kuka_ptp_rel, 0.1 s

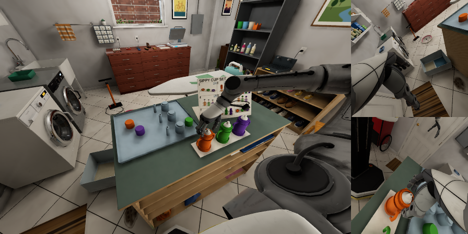R joints 59 105 -66 128 133 -54 -66, 418 -372 140, 0 0 -100, 3 100 0, 64, tips 12 11 134, 26 91 135, 7 91 135, -11 44 71. L joints -14 72 42 134 77 -89 28, 424 524 251, 0 0 -100, -100 0 0, 104, tips 9 10 133, 25 -112 135, 6 -113 135, -11 -113 131. Torso joints 730. Base. Head -27 40. Camera 128 -38 578, 68 -35 -64, -45 -89 0

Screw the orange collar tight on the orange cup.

R: PTP_REL {A1 2.01, A2 -2.98, A3 -0.55, A4 -2.19, A5 0.55, A6 -7.26, A7 -7.49}
R: GRIP(48.3)
R: SET_middle({middle_x 0.0, middle_y 1.2, middle_z 0.0})
L: PTP_REL {A1 -0.02, A2 -0.01, A3 0.12, A4 0.02, A5 0.07, A6 -0.06, A7 -0.01}
